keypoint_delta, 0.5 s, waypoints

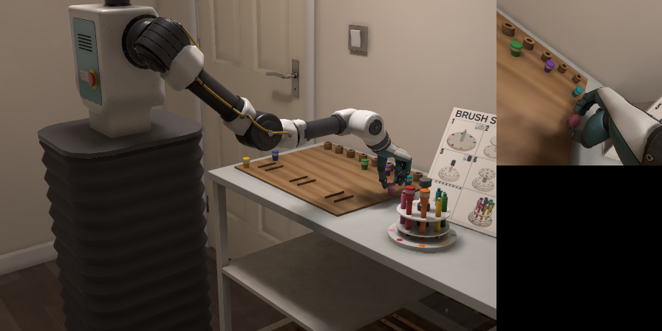R 393 646 1725, 3 100 2, 87 -4 50, 32, tips 14 23 124, 24 71 125, 6 71 125, -10 40 66, -21 39 60. Base. Camera 691, -1 32 95, 100 3 0

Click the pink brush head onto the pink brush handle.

R499506500496501498504501503t500500500i500500500m500500500r500500499l499501499 B500500499
